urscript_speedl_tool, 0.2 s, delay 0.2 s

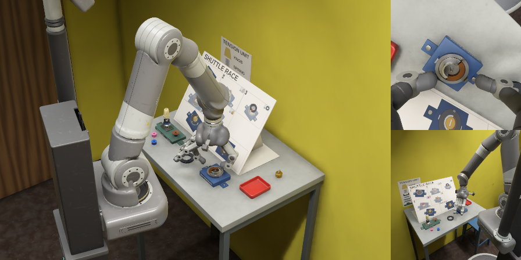R 56 1350 1623, 1 100 -1, -93 2 36, 52, tips 0 -38 162, 30 123 158, 0 37 164, -30 123 158. Camera 2263, 0 60 80, 100 0 0

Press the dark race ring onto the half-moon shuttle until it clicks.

speedl(in_tool([-0.109, 0.180, 0.011, -0.02, 0.01, -0.21]), a=5)
rq_move(165)
set_thumb([0.000, 0.000, 0.000])
set_index([0.000, 0.000, 0.000])
set_middle([0.000, 0.000, 0.000])
set_ring([0.000, 0.000, 0.000])
